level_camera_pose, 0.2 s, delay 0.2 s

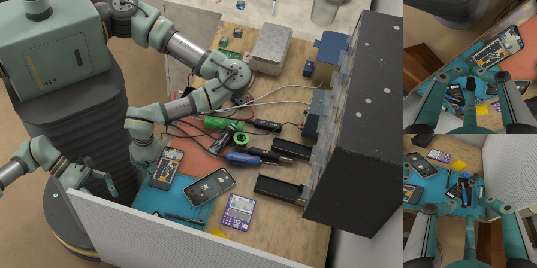R -250 1118 552, 78 50 -38, -51 15 -85, 36, tips 0 -26 146, 23 13 147, -22 12 146. L -149 1162 697, 0 100 0, 44 0 90, 6, tips 0 14 146, 9 -5 147, -8 -3 146. Base. Camera 1259, 1 82 58, 100 -1 0
R438779388578550462449515415036t500500500i500500500m500500500 L463791424500600500544500590006t500500500i500500500m500500500 B500500500

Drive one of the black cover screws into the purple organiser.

Rt500501500i499500499 L463790424500600500443500582034t501466475i470526469m526521476
